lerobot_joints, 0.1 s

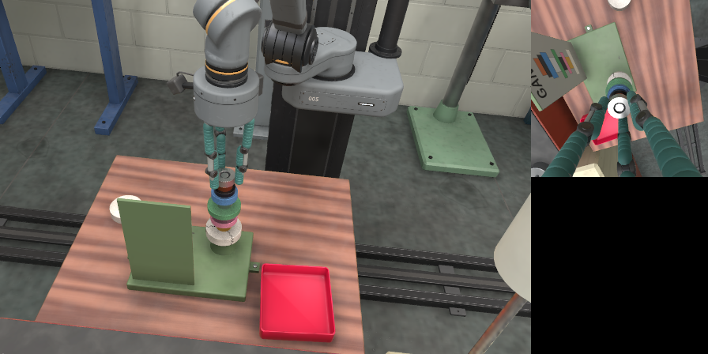R joints 39 -23 19 92 -23 81 -152, 527 -194 942, 0 0 -100, -92 -40 0, 36. Torso joints 654. Base. Camera 1136 -118 1499, -74 0 -67, -7 99 8
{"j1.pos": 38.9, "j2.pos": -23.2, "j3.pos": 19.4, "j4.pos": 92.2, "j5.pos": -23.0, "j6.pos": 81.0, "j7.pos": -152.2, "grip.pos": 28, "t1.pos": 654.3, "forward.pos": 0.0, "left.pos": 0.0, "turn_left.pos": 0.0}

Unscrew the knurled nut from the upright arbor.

{"j1.pos": 37.8, "j2.pos": -21.8, "j3.pos": 19.2, "j4.pos": 92.8, "j5.pos": -22.8, "j6.pos": 80.5, "j7.pos": -143.4, "grip.pos": 37, "t1.pos": 654.3, "forward.pos": 0.0, "left.pos": 0.0, "turn_left.pos": 0.0}
